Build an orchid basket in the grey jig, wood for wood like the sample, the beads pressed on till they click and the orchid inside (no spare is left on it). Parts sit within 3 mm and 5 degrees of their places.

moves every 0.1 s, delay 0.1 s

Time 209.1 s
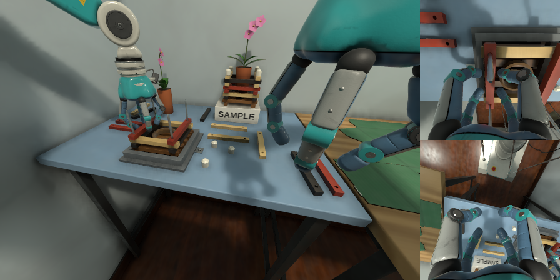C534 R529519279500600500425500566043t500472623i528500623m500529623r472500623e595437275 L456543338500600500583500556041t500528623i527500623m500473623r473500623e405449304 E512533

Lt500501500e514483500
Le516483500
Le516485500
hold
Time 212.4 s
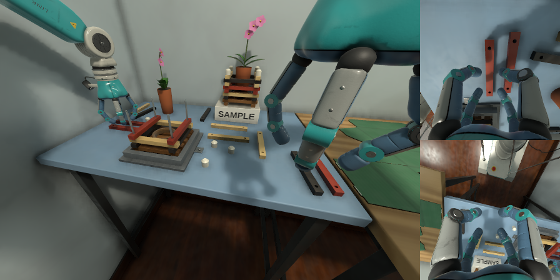C534 R529519279500600500425500566043t500472623i528500623m500529623r472500623e595437275 L425551359500600500446500584044t500529623i528500623m500472623r472500623e402454304 E512533

L499513500
L500508499
L500503499
L500501499
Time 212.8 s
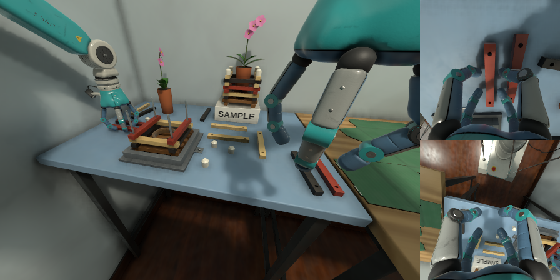C534 R529519279500600500425500566043t500472623i528500623m500529623r472500623e595437275 L424556359500600500447500584044t500529623i528500623m500472623r472500623e402459305 E512533

hold
hold
hold
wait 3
L499497500
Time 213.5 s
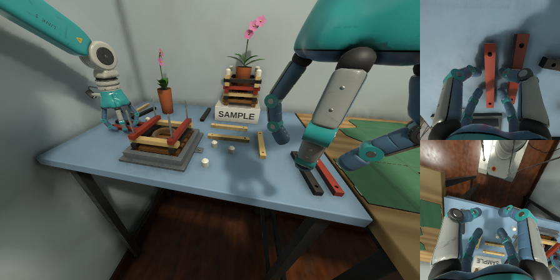C534 R529519279500600500425500566043t500472623i528500623m500529623r472500623e595437275 L424557359500600500447500585044t500529623i528500623m500472623r472500623e403459305 E512533

hold
L500498499
hold
L500499499t500496500i497500500m500504500r504500500
L500500499t500488500i489500500m500512500r512500500
